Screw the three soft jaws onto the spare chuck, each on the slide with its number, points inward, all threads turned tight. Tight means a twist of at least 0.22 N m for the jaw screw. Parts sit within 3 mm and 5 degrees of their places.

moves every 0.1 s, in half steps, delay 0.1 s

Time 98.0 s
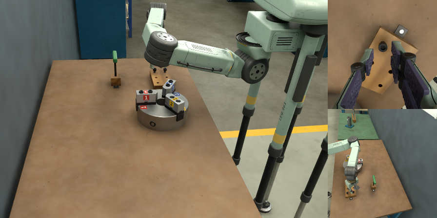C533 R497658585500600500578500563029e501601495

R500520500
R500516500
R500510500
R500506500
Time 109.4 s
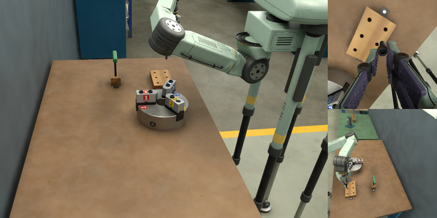C533 R510635582500600501577500563014e505589494

R510474395e538512407
R512490389e544524402
R511500386e553526399
R510502388e574508397
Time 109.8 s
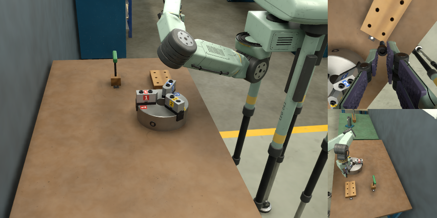C533 R513629560499600501577500563014e513592475

R511502386e588502399
R512500389e601498405
R513500387e617496409
R512502389e621498421
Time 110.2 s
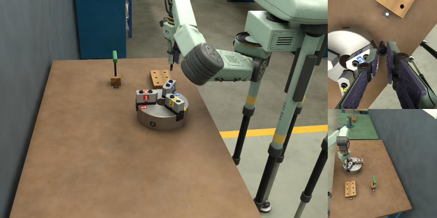C533 R515630537500600501577500563014e531593454

R513502387e629498432
R513500387e632498443
R512500389e630502455
R512500389e630500470
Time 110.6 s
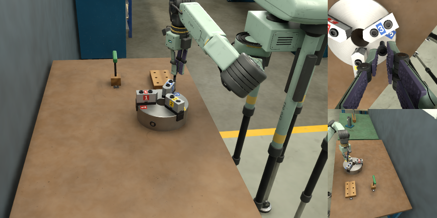C533 R518630514500600501577500563014e557593440

R510500395e624494483
R510502403e607494492
R506510429e571506494
R502520457e544502499
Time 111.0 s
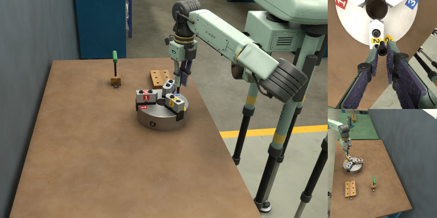C533 R520630493500600501577499563014e582594435

R501520484e528490504
R501512496e519482508
Re509488505
hold
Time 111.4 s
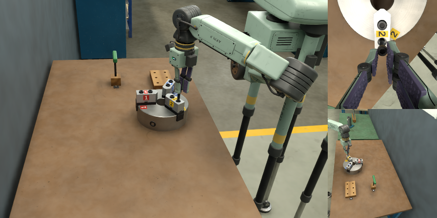C533 R520633490500600500577500563014e589593435

hold
hold
R500510500
R500520500
R500522500
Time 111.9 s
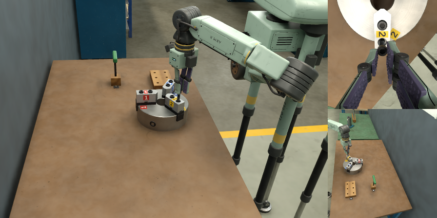C533 R520635490500600500577500563014e590592435

R500520500
R500522500
R500526500
R500526500
